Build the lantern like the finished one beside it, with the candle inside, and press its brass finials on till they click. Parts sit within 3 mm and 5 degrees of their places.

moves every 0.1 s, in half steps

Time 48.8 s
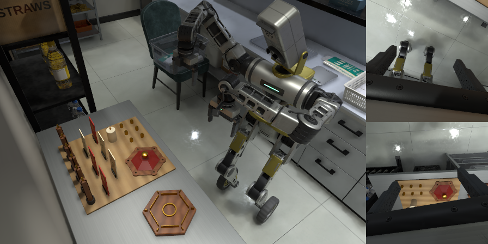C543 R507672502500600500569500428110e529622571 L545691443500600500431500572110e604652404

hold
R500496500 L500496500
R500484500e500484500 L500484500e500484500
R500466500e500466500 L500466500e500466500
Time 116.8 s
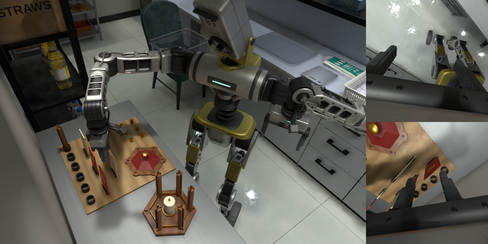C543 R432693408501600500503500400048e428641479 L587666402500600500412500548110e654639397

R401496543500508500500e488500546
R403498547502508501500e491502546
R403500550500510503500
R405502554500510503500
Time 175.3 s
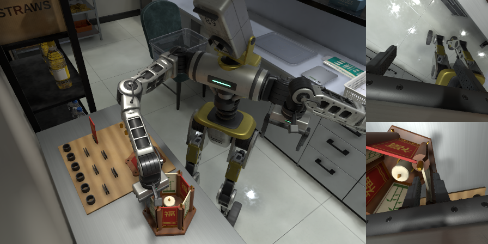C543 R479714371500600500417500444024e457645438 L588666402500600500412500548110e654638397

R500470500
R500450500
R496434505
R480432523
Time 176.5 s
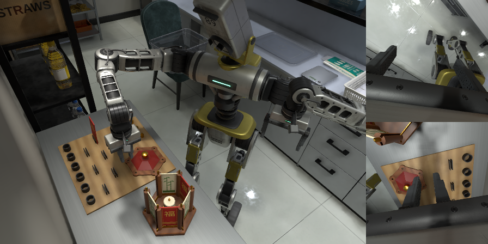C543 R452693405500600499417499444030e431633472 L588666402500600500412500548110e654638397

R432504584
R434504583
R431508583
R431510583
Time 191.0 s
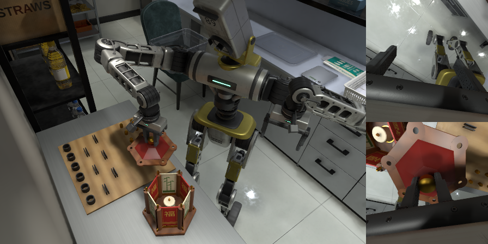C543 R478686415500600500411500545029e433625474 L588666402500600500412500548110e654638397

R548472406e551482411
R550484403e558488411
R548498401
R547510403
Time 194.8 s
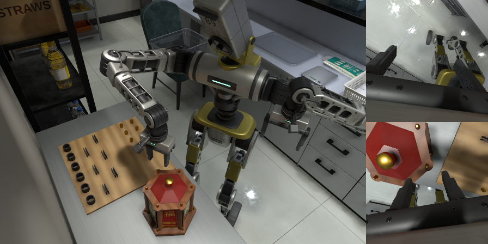C543 R482692401500600499410500545055e442626456 L587666402500600500412500548110e654638397

R452536589e447512578
R451540586e452516581
R451542586
R451542586
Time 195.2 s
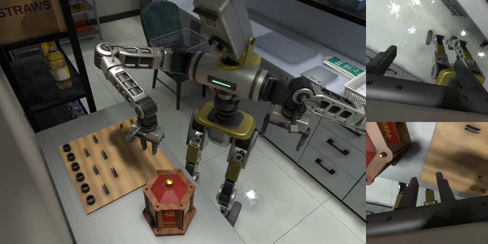C543 R472700420500600500410500545035e431630474 L588666402500600500412500548110e654639397

R451544586
R452546584
R452548584
R451550583
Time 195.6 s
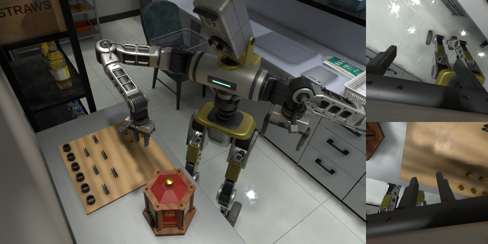C543 R462711439500600500410500544035e426637496 L588666402500600500412500548110e654639397

R452550581
R455552581
R455554581500500500500
R456556579
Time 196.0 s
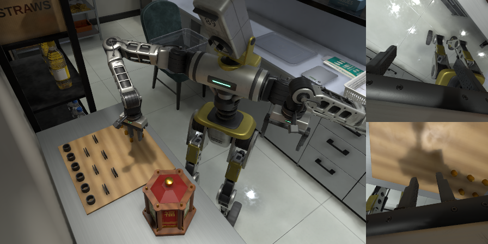C543 R452722456500600499410500545035e428645519 L588666402500600500412500548110e654639397

R456558577
R457560575
R461562566
R468558556
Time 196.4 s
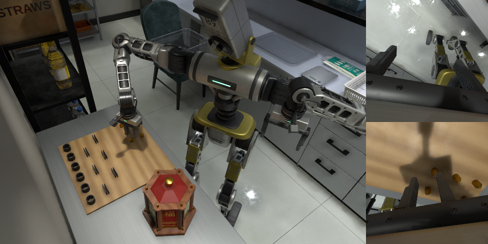C543 R444735472500600500410500544035e435649536 L588666402500600500412500548110e654639397

R479546534
R491532516e494494495
R496516505e493494490
hold
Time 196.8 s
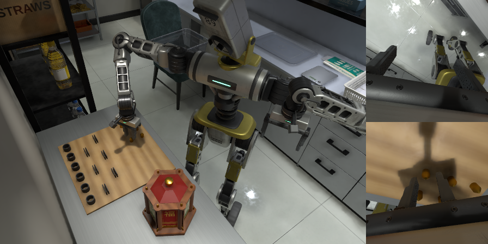C543 R442741476500600500410500544035e436648537 L587666402500600500412500548110e654638397

hold
hold
R503510500
R504522498
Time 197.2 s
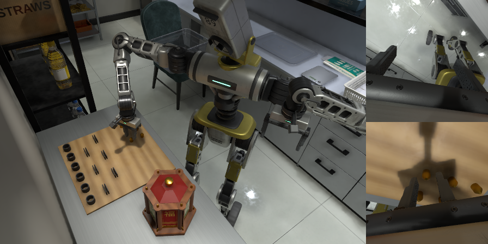C543 R442742475500600500410500544035e436648536 L588666402500600500412500548110e654638397

R504528498
R501526498
R500516500
R500504500
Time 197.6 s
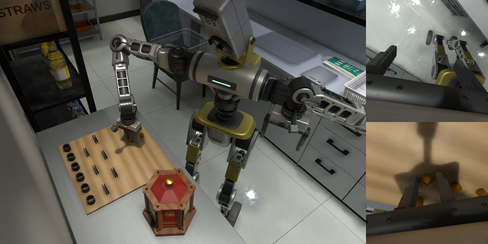C543 R443747475500600500410500545035e434649532 L588666402500600500412500548110e654638397

hold
R500500500500500500465
R500500500
hold
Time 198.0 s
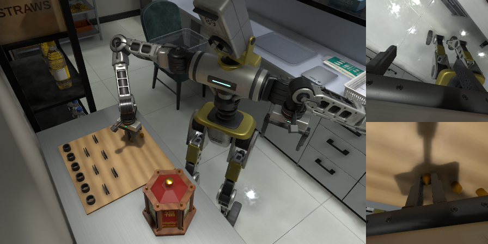C543 R443747475500600500410500545017e434649532 L588666402500600500412500548110e654638397

hold
R500498500
R501488498
R503474492
R509456474
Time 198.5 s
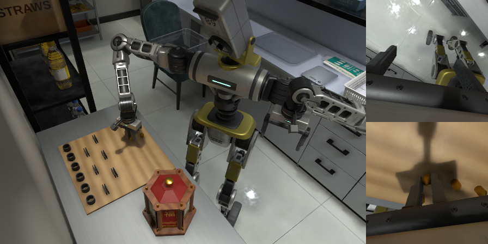C543 R443743474500600500410500545017e434649534 L588666402500600500412500548110e654638397

R518442456
R524436438
R530436425
R532440419
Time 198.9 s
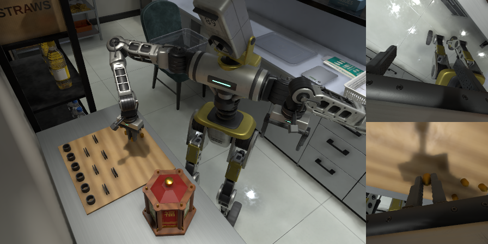C543 R449729460500600500410500544017e431648526 L588666402500600500412500548110e654638397

R535442416
R533444415
R534448413
R536450412
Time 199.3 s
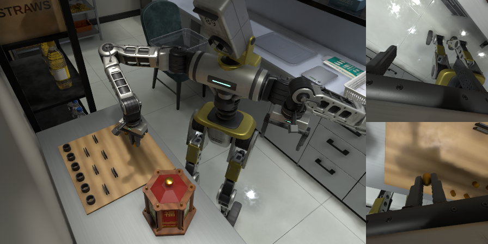C543 R456718441500600500410500544017e426646507 L588666402500600500412500548110e654638397

R536450412e500474400
R534452411e506472405
R534454411e516476402
R537456410e520478410
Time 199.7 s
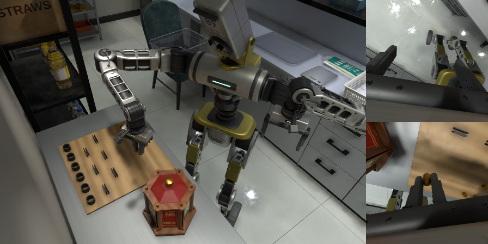C543 R463707421500600500410500545017e427641486 L588666402500600500412500548110e654639397

R538456409
R535460409
R536460407
R536464407
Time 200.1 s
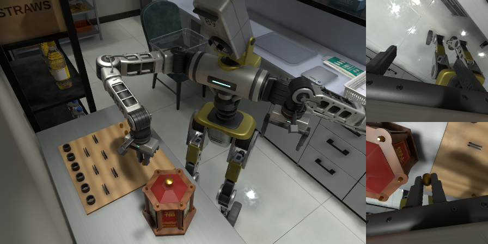C543 R470698401500600500410500545017e434637466 L587666402500600500412500548110e654639397

R538466406
R538470406
R539474404
R537482403
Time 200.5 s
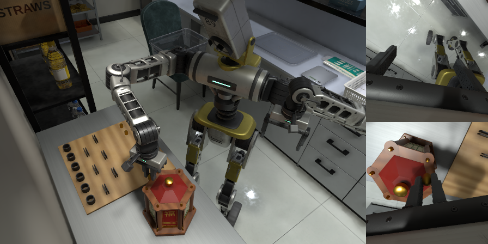C543 R479692380500600500410500544017e446635448 L587666402500600500412500548110e654639397

R537492403
R533512415
R527528430
R512534457
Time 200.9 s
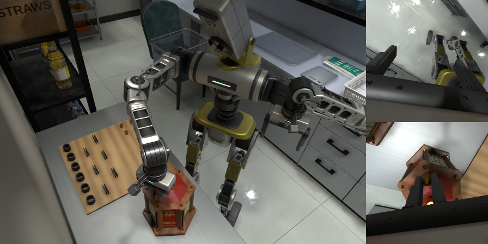C543 R485695363500600501410500544017e464638434 L588666402500600500412500548110e654639397

R503530482
R498518496
hold
hold
hold
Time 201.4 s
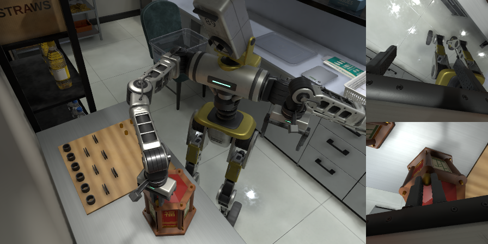C543 R485698362500600500410500544017e467640432 L588666402500600500412500548110e654639397

R497506500
R497512500
R497516500
R497518500
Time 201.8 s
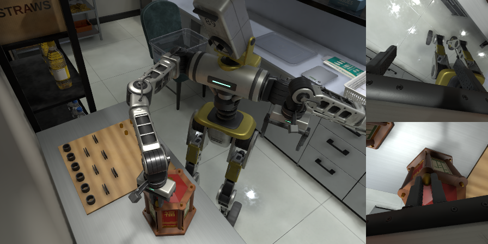C543 R485700362500600500410500545017e466641432 L588666402500600500412500548110e654639397

R500518500
R500518500500500500516
hold
hold
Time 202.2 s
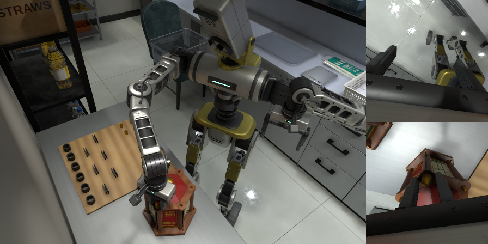C543 R485704362500600500410500545033e466643432 L588666402500600500412500548110e654639397

R500500500
R500498500
R500482500
R500466500
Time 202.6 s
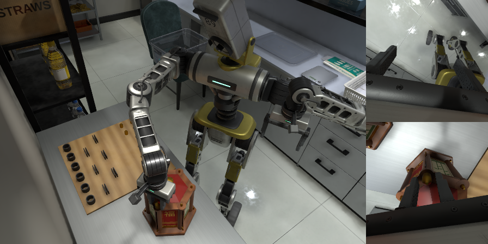C543 R485701362500600500410500545033e466642432 L587666402500600500412500548110e654639397

R500470500
R500484500
R500492500
hold
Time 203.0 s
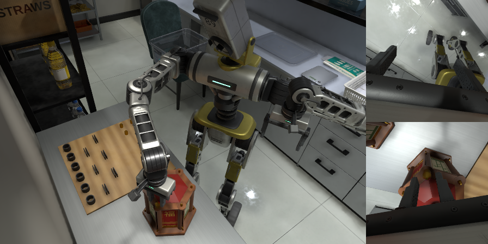C543 R485698362500600500410500545033e466640432 L588666402500600500412500548110e654639397

R500500500
R500502500500500500467
hold
hold
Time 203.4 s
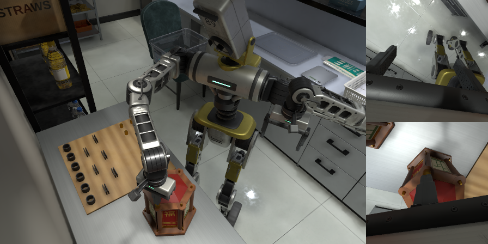C543 R485698362500600500410500545000e466640432 L588666402500600500412500548110e654639397

hold
hold
R500510500
R500520500
R500526500
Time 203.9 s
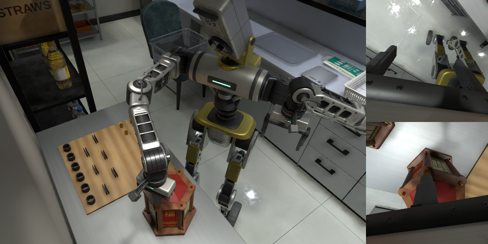C543 R485698362500600499410500545000e466641432 L588666402500600500412500548110e654639397

R500534500
R499540502
R499544502
hold
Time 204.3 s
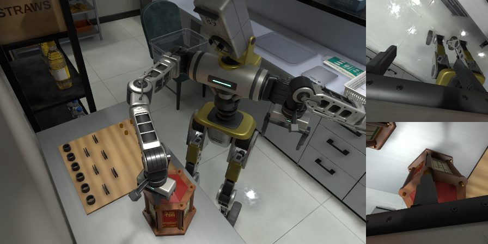C543 R485699362500600498411501545000e466641432 L588666403500600500412500548110e654639397

hold
hold
R498532503
R498516503
R498490503
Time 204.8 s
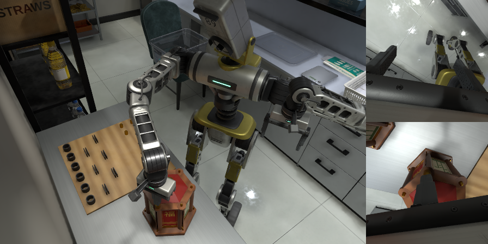C543 R485699362500600499410500545000e466641432 L588666402500600500412500548110e654639397

R498462506
R489450524
R477462550
R464482575
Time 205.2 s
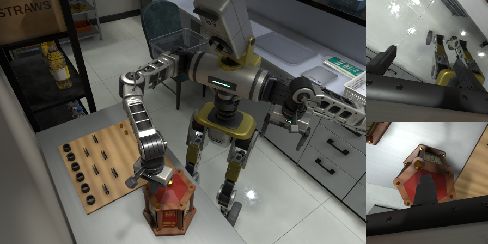C543 R482691370500600499410500544000e460636436 L588666402500600500412500548110e654639397

R458496591e410482570
R454508598e416488577
R456514599
R454520598
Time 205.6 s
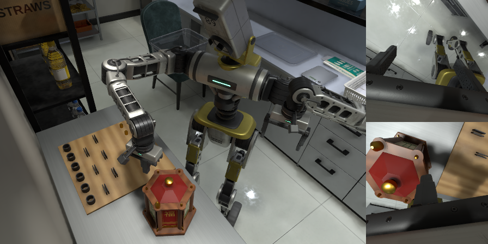C543 R472692391500600499410500544000e442634453 L588666402500600500412500548110e654638397

R454522598503500500535
R454524598
R456526597
R456528597
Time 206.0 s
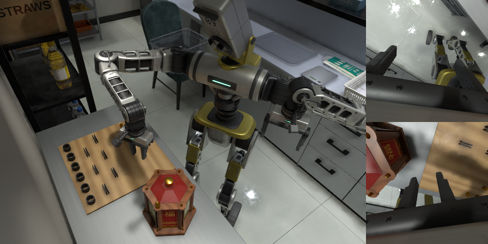C543 R463698412500600500410500545035e430636473 L588666402500600500412500548110e654638397

R457530595500500500500
R457530595
R457532595
R457532595
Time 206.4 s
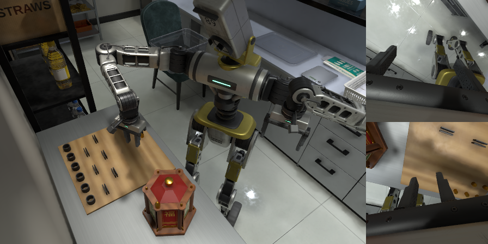C543 R454704433500600499410500545035e426641496 L588666402500600500412500548110e654638397

R457534595
R458534593
R458536593
R458536593
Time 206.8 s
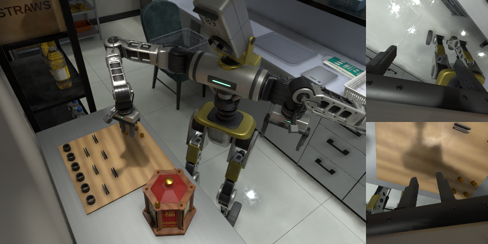C543 R445712454500600500410500545035e429645521 L588666402500600500412500548110e654638397

R458538593
R458540591
R458542591e554510588
R459544592e558514580
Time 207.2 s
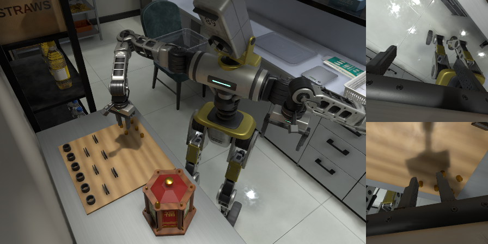C543 R437721474500600500410500544035e439648542 L588666402500600500412500548110e654638397

R459546589
R460548587
R461552586
R467556575
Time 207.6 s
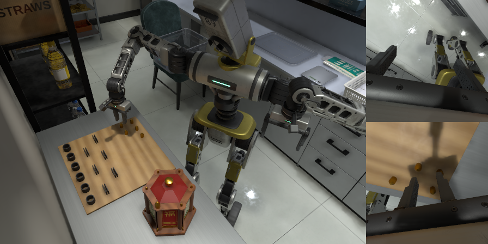C543 R429732493500600500411500545035e451648554 L588666402500600500412500548110e654639397

R472556561e518502513
R481544538
R490530517
R496516505
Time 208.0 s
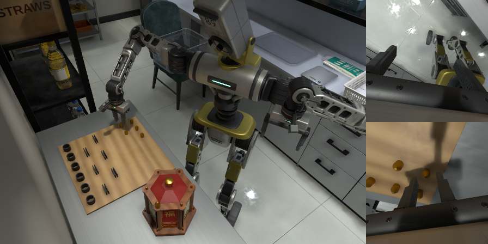C543 R425740500500600500410500544035e453648556 L588666402500600500412500548110e654639397

hold
hold
hold
R503512500
R506524499
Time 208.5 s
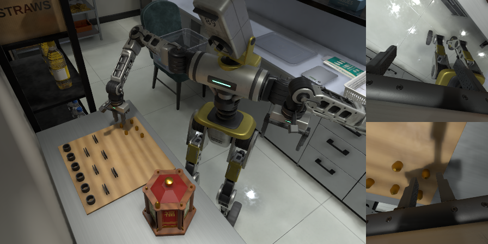C543 R425741500500600500410500545035e452648555 L588666402500600500412500548110e654639397

R504530498
R503528500e478494479
R500518500e484490485
R500506500
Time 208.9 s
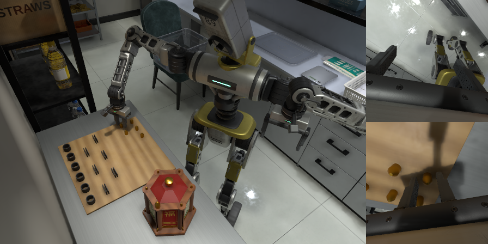C543 R426747500500600500410500544035e448647552 L587666402500600500412500548110e654638397

hold
R500500500500500500465
R500500500
hold
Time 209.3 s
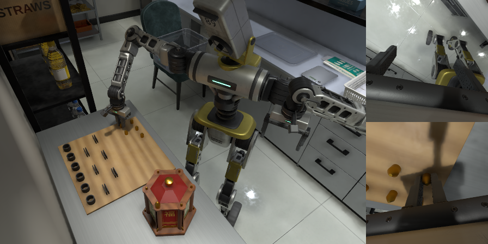C543 R426747500500600500410500545017e448647552 L588666402500600500412500548110e654639397

hold
R500498500
R500486500
R501472496
R508450479
